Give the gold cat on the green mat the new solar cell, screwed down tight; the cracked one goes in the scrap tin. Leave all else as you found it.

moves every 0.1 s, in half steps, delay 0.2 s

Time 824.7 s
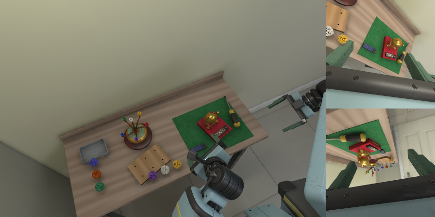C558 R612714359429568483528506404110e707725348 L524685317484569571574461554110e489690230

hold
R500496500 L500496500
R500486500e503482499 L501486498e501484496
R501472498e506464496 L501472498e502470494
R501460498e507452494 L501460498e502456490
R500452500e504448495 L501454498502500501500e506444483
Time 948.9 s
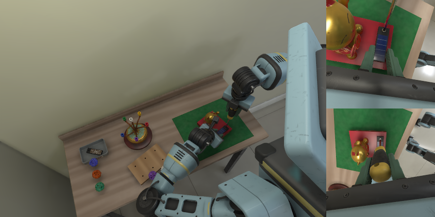C558 R564705364499600498572499431033e638654386 L555741356554573542561501421025e478704272

R497506503501610503500
R497506503501612503500
R497506503501612503500e498490499
R497506503501612503500
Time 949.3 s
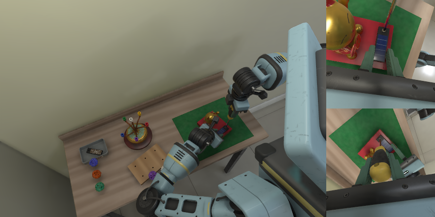C558 R564705364498600500499500400033e639653386 L555741356554573542561501421025e478704272

R499506504501612503500
R499506504501612503500
R499506504501612503500
R499506504502610501500e499488497
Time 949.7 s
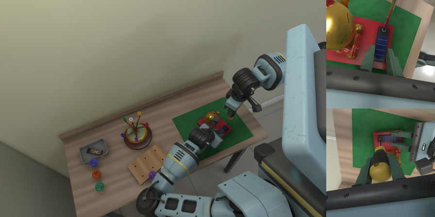C558 R564705364499600502425500434033e638651386 L555741356554573542561501421025e478705272

R500506504502612501500
R501506503502612501500
R501506503502602501500
R501506503502588501500
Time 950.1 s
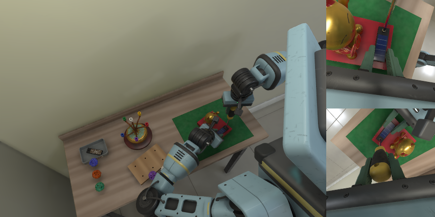C558 R564705365501600502401501511033e637648385 L555741356554573542561501421025e478705272

R501498503502554501500
R499492502502514501500
R499490502502468501500
R498496499502430501500
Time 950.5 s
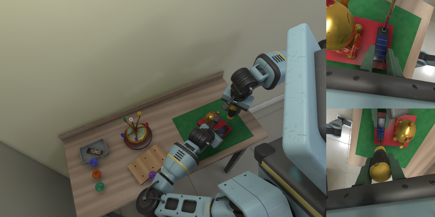C558 R564705365502600502418501558033e637647385 L555741356554573542561501421025e478705272

R498500499500406500500
R497500501500396500500
R499500502500392500500e506502502
R500500500502390501500
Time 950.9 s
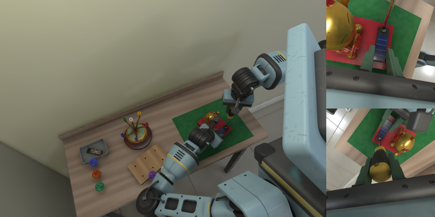C558 R564704365500600503400500506033e637648385 L555741356554573542561501421025e478705272

R499500497502390501500
R499500497500392500500
R499500497501392498500
R499500497500390500500
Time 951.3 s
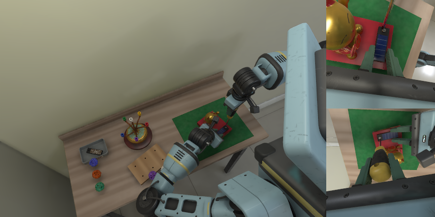C558 R563704365498600503428500430033e639649386 L555741356554573542561501421025e478705272

R499500497500390500500
R501500498502390501500
R501500498502390501500
R500500500500392500500
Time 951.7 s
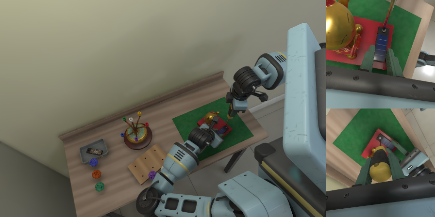C558 R563704364497600500503500400033e639652386 L555741356554573542561501421025e478705272

R502500501501392498500
R503500499500390500500
R501500498500390500500e498500499
R502500501502390501500
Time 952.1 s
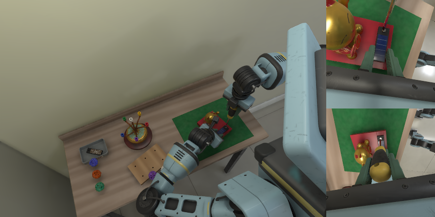C558 R564704364498600498576500435033e639654386 L555741356554573542561501421025e478705272

R502498501502390501500
R502500501501392498500
R502500501501392498500
R502500501500392500500
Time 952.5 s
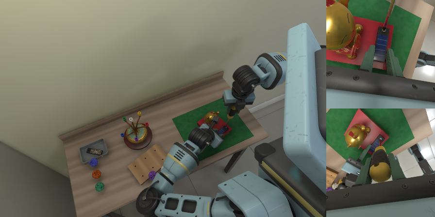C558 R564704364500600497599501512033e639655386 L555741356554573542561501421025e478705272

R501500503500400500500
R499502502500414500500
R499508502500448500500
R500512500
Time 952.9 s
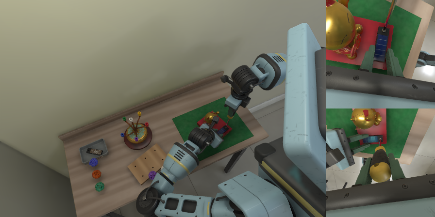C558 R564704364502600498562500578033e637657386 L555741356554573542561501421025e478705272

R500510500
R500506500
R500506500500500500500
hold
R500506500500506500500
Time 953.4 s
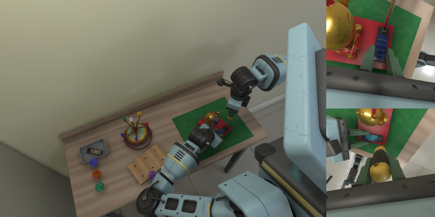C558 R564705364503600498550500587033e637658386 L555741356554573542561501421025e478705272

R500506500500538500500
R500508500500572500500
R498508499499596502500e507496503
R498508499499608502500
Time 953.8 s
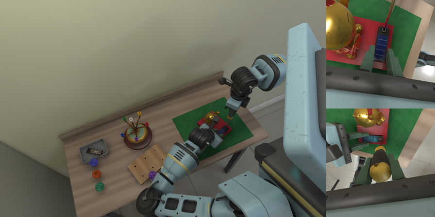C558 R564705364503600498565500576033e637658386 L555741356554573542561501421025e478705272

R498508499499610502500
R498508499499610502500
R496508500499612502500
R496506500499612502500
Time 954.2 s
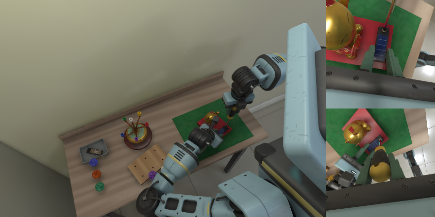C558 R564705364500600497600500508033e638656386 L555741356554573542561501421025e478705272

R496506500499612502500
R496506500499612502500
R497506503501612503500e504494501
R497506503501610503500
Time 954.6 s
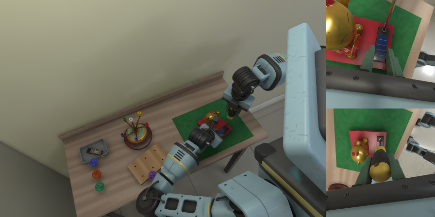C558 R564705364499600498573499431033e638656386 L555741356554573542561501421025e478705272

R497506503501612503500
R497506503501612503500
R497506503501612503500e504488500
R499506504501610503500
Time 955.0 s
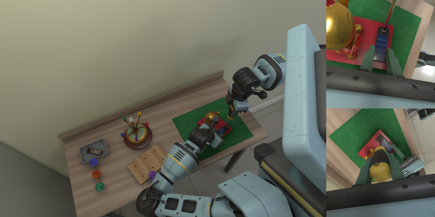C558 R564705364498600500498500400033e638654386 L555741356554573542561501421025e478705272

R499506504501612503500
R499506504501612503500
R499506504502612501500
R499506504502612501500
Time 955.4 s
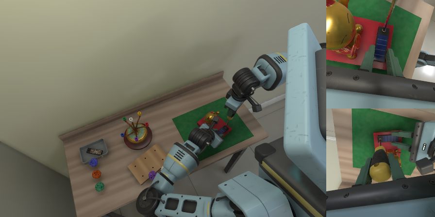C558 R564705365499600501425500434033e638652386 L555741356554573542561501421025e478705272

R501506503502612501500
R501506503502610501500
R501506503502602501500
R501506503502588501500
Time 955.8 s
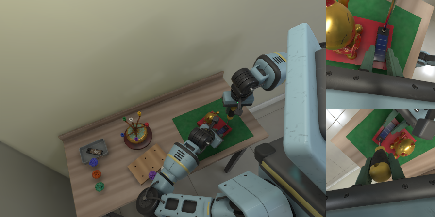C558 R564705365501600502401501511033e637651386 L555741356554573542561501421025e478705272

R501498503502554501500
R499492502502514501500
R499490502502468501500
R500496500502430501500e500496500
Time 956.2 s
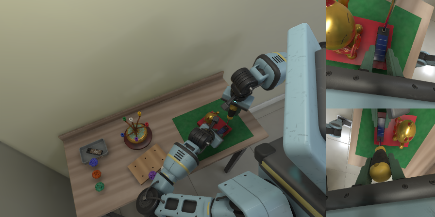C558 R564705365502600501418501558033e637650385 L555741356554573542561501421025e478705272

R498500499502406501500
R497500501500396500500
R497498501500392500500
R498500499500392500500
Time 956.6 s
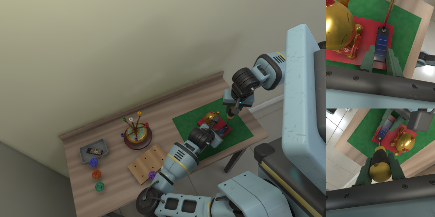C558 R564704365500600503400500505033e638650386 L555741356554573542561501421025e478705272

R499500497502390501500
R499500497502390501500
R499500497500392500500e502502501
R499500497501392498500
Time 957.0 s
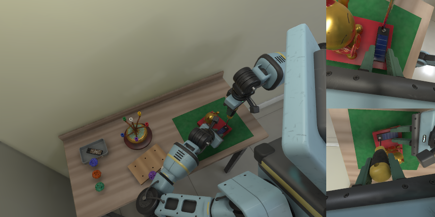C558 R563704365498600503428500430033e638652386 L555741356554573542561501421025e478705272

R500500500502390501500
R501500498500390500500
R501500498500390500500
R501500498500392500500
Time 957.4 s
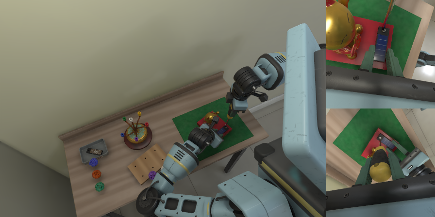C558 R563704364497600500503500400033e639653386 L555741356554573542561501421025e478705272

R501500498502392501500
R503500499502390501500
R502500501501390498500
R502500501501392498500
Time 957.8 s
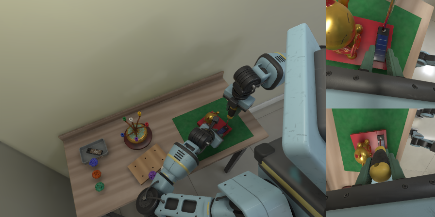C558 R563704364497600498576501435033e639656387 L555741356554573542561501421025e478705272

R500500500500390500500e496498499
R502500501500390500500
R502500501500390500500
R502500501502392501500
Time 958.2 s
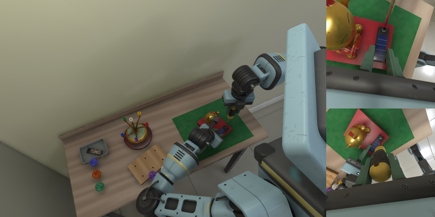C558 R564704364500600497599500512033e638657386 L555741356554573542561501421025e478705272

R501500503502400501500
R501500503500414500500
R500508500501450498500
R500514500500484500500
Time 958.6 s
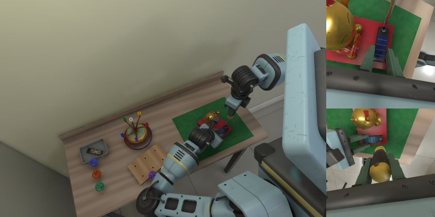C558 R564704364502600498562500578033e637657386 L555741356554573542561501421025e478705272

R500510500500498500500
hold
hold
hold
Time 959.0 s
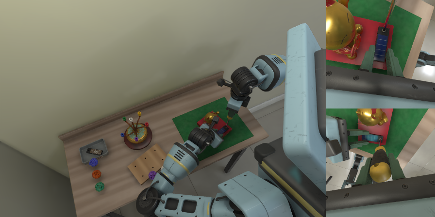C558 R564705364503600498550500587033e637658386 L555741356554573542561501421025e478705272

R500512500500516500500
R500516500500534500500
R500518500500548500500
R500518500500556500500
R500518500497560501500
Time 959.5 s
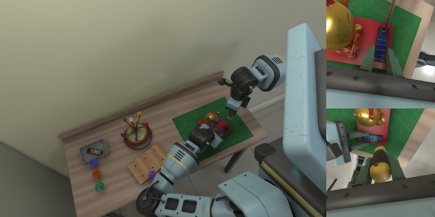C558 R564705364503600498560500580033e637658386 L555741356554573542561501421025e478705272

R499518502497562501500
R498518499499562502500
R498518499500560500500
R497518501499560502500e506502502
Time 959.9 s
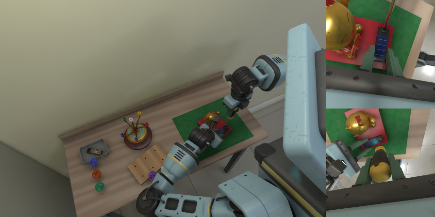C558 R564705364502600497588500548033e637658386 L555741356554573542561501421025e478705272

R497516501499562502500
R497516501499562502500
R498516499499562502500
R497516501499562502500
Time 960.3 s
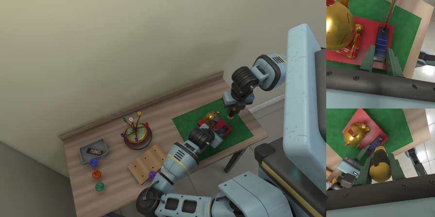C558 R564705364501600497600499505033e638657386 L555741356554573542561501421025e478705272

R497516501499562502500
R497516501499562502500
R497516501499562502500
R496516500499562502500
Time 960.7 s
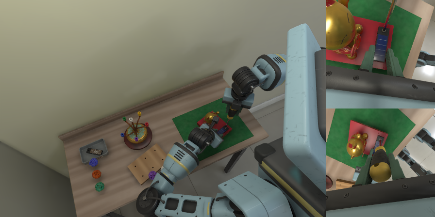C558 R564705364500600497592499461033e638657386 L555741356554573542561501421025e478705272

R496516500501562503500
R497516501501562503500
R497516503500562504500
R497516503500562504500
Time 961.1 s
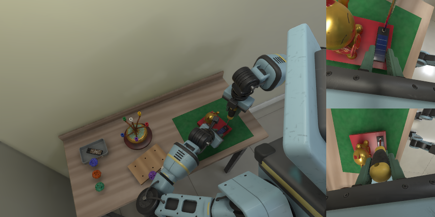C558 R564705364499600498566499425033e638657386 L555741356554573542561501421025e478705272

R497516503501564503500
R497516503501564503500
R497516503501560503500
R497516503501546503500
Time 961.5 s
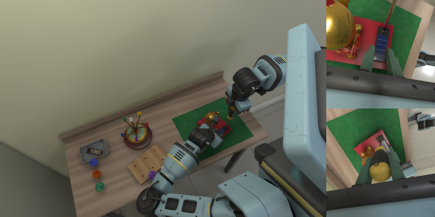C558 R564705364498600499526500403033e638657386 L555741356554573542561501421025e478705272

R497516503501530503500
R497516503501524503500e504502501
R497516503501522503500e504502501
R499516504500522504500e506504502
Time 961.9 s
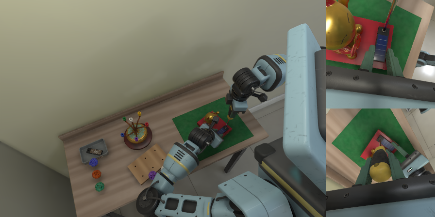C558 R563705364498600500493500400033e638657386 L555741356554573542561501421025e478705272

R499516504500526504500
R497516503501540503500
R497516503501554503500
R497516503501562503500
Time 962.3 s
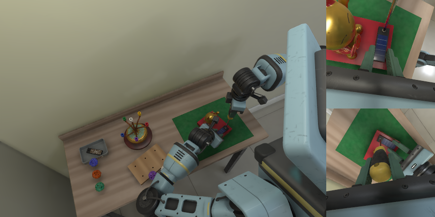C558 R564705364498600500478500403033e638656386 L555741356554573542561501421025e478705272

R499516504501560503500
R499516504501546503500
R499516504501532503500
R499516504501526503500
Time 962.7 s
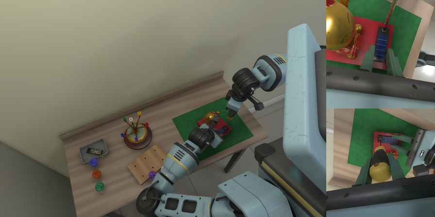C558 R563705364499600501441500419033e638655386 L555741356554573542561501421025e478705272

R499516504501524503500
R499516504501522503500
R499516504501522503500
R497516503502524501500
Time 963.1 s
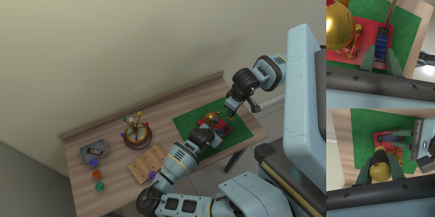C558 R564705364499600501427500432033e638655386 L555741356554573542561501421025e478705272

R497516503504524501500
R499516504503524503500
R500516504501524503500
R499516504501524503500
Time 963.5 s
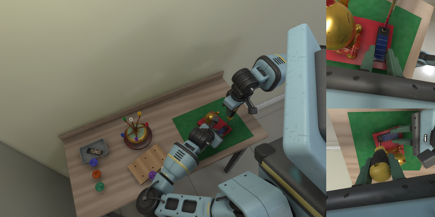C558 R563705364500600502417501444033e637655386 L555741356554573542561501421025e478705272

R499516504501526503500
R499516504501540503500
R499516504501556503500
R499516504502562501500
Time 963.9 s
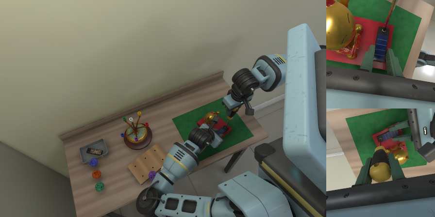C558 R564705364500600502410501457033e637655386 L555741356554573542561501421025e478705272

R499516504502560501500
R500516504501548503500
R501516503501532503500
R499516502502526501500
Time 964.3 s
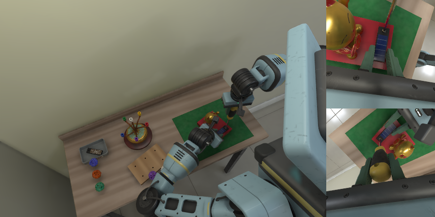C558 R564705365501600502400501496033e637654386 L555741356554573542561501421025e478705272

R499516502502524501500
R499516504502524501500
R500516504502524501500
R501516503502524501500
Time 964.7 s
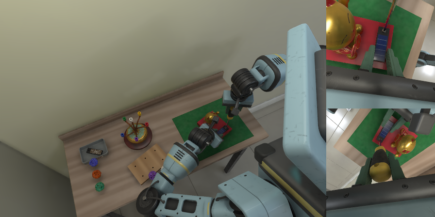C558 R564705365502600502401501515033e637654386 L555741356554573542561501421025e478705272

R501516503502524501500
R501516503502524501500
R501516503502524501500
R499516504502524501500
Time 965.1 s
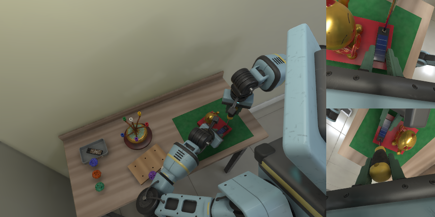C558 R564705365502600502405501530033e637654386 L554741356554573542561501421025e478705272

R499516504502524501500
R501516503502522501500
R501516503502518501500
R500516504502518501500
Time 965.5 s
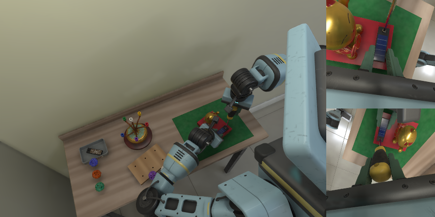C558 R564705365502600502410501544033e637654386 L554741356554573542561501421025e478705272

R499516504502518501500
R499516502502516501500
R499516502502516501500
hold
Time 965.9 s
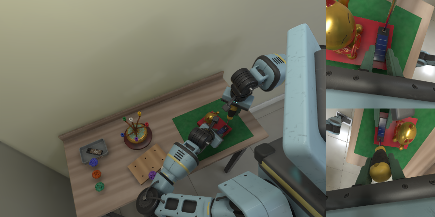C558 R564705365502600502415501553033e637654386 L554741356554573542561501421025e478705272

hold
R501504503
R499494502502498501500
R499490504502468501500
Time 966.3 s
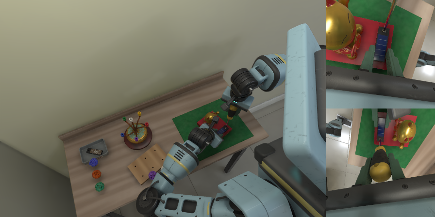C558 R564705365503600502418501557033e637654386 L554741356554573542561501421025e478705272

R497492501502432501500e504488500
R498498499502408501500e502498501
R497500501500396500500
R500502500500392500500
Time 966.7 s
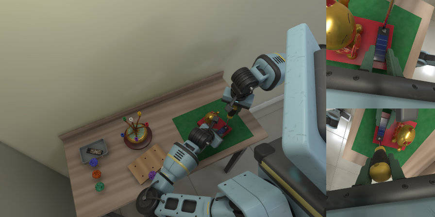C558 R564704365502600503406500534033e637653386 L554741356554573542561501421025e478705272

R498498499502390501500
R499500497500390500500
R499500497500392500500
R498500499500392500500
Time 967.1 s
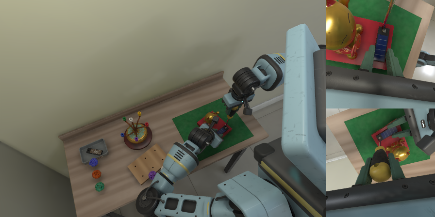C558 R563704365499600503410500456033e638655386 L554741356554573542561501421025e478705272

R499500497502390501500e500502500
R499500497502390501500
R501500498500390500500
R503500499501390498500
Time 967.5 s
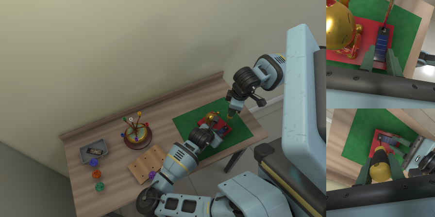C558 R563704364497600501472500404033e638656386 L554741356554573542561501421025e478705272

R503500499500392500500
R501500498500392500500
R501502498502390501500
R503500499502390501500
